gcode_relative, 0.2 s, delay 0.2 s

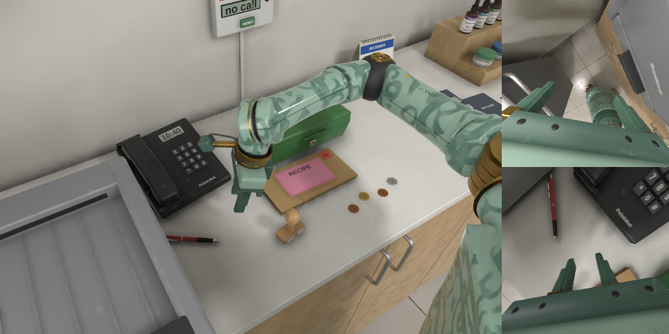R 521 -247 943, 20 6 -98, 38 -93 2, 38. L 532 355 1057, 0 0 -100, 0 -100 0, 110. Camera 382 220 1546, 16 -67 -72, -97 -24 1

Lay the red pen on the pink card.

T1 G91 G1 X28.7 Y30.8 Z-3.6 A1.0 B-2.2 C-4.2 S37.8
